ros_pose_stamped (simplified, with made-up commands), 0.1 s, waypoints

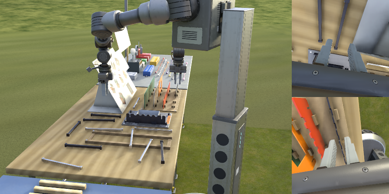R 390 -481 83, -1 -1 -100, -94 -35 1, 19. L 557 110 137, 0 0 -100, 36 -93 0, 34. Base. Camera -553 1608 708, 47 -83 -31, -87 -50 1
right_pose: {position: {x: 0.3899, y: -0.4805, z: 0.0829}, orientation: {x: 0.821, y: -0.571, z: -0.001, w: 0.004}}
right_gripper: {position: 0.0187}
left_pose: {position: {x: 0.5572, y: 0.1101, z: 0.1372}, orientation: {x: -0.983, y: -0.182, z: -0.002, w: 0.001}}
left_gripper: {position: 0.0343}
base: {forward: 0.0000, left: 0.0000, turn_left: 0.000}

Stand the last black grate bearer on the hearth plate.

right_pose: {position: {x: 0.3908, y: -0.4799, z: 0.0449}, orientation: {x: 0.821, y: -0.570, z: 0.000, w: 0.004}}
left_pose: {position: {x: 0.5580, y: 0.1102, z: 0.1377}, orientation: {x: -0.984, y: -0.180, z: -0.003, w: 0.000}}
